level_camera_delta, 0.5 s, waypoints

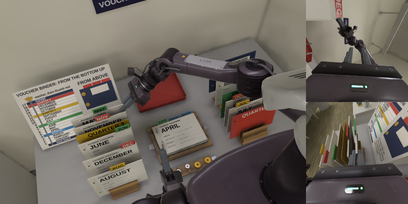R -191 801 543, -74 57 -37, -33 17 93, 4. L -37 818 351, -18 -57 80, 19 -82 -54, 25. Base. Camera 1034, -7 82 57, 100 9 0

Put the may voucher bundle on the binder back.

R529463517500500501496 L500500500500500500500 B500500500
